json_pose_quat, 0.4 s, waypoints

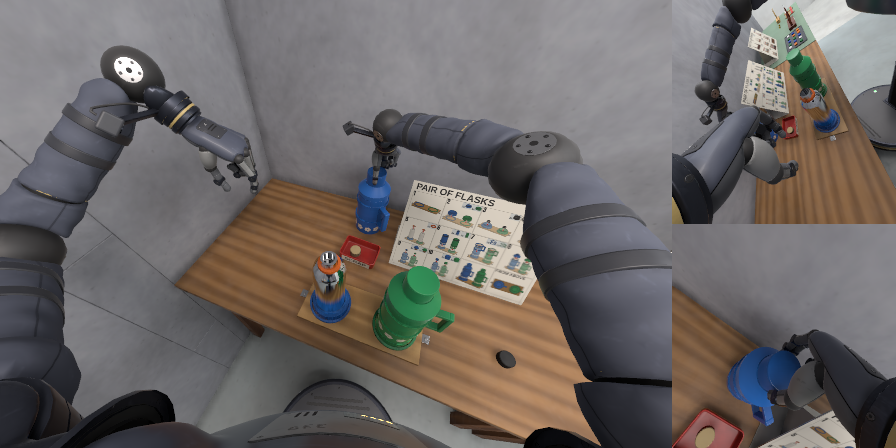R 743 -86 1028, -10 3 -99, 96 -25 -11, 55, tips 15 12 124, 24 82 125, 6 81 126, -10 40 63, -21 39 57. L 479 235 1177, 0 0 -100, 3 100 0, 26, tips 15 -18 124, 15 -76 125, 7 -43 74, -10 -41 66, -21 -39 60. Base. Camera 129 6 1482, 65 5 -76, 7 -100 0
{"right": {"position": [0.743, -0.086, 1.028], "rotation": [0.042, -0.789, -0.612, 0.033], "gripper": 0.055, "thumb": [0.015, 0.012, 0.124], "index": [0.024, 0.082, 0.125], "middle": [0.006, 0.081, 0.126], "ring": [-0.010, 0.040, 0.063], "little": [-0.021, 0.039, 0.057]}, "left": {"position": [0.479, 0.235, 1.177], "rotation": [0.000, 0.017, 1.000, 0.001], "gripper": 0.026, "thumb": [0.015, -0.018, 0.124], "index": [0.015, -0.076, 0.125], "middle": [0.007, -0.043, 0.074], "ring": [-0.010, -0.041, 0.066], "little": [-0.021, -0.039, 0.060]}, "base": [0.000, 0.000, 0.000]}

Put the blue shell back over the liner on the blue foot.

{"right": {"position": [0.730, -0.072, 1.061], "rotation": [0.041, -0.771, -0.634, 0.034], "gripper": 0.040, "thumb": [0.019, 0.055, 0.111], "index": [0.022, 0.057, 0.120], "middle": [0.005, 0.058, 0.119], "ring": [-0.010, 0.040, 0.059], "little": [-0.021, 0.040, 0.054]}, "left": {"little": [-0.021, -0.039, 0.059]}}
